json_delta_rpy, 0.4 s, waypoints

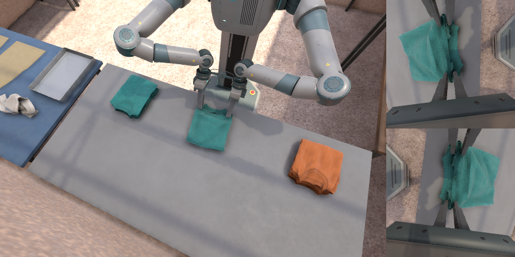R 489 -82 36, 42 3 -91, 91 -4 42, 17. L 494 78 36, 42 -5 -91, -91 0 -42, 17. Base. Camera 1010 111 979, -37 -18 -91, -32 95 -6

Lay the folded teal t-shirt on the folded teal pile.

{"right": {"position": {"x": -11.5, "y": -0.7, "z": 0.9}, "rotation": {"roll": 0.1, "pitch": 3.7, "yaw": 1.6}}, "left": {"position": {"x": -12.1, "y": 0.1, "z": 1.8}, "rotation": {"roll": 0.1, "pitch": 4.1, "yaw": -1.4}, "grip": 0.16}}
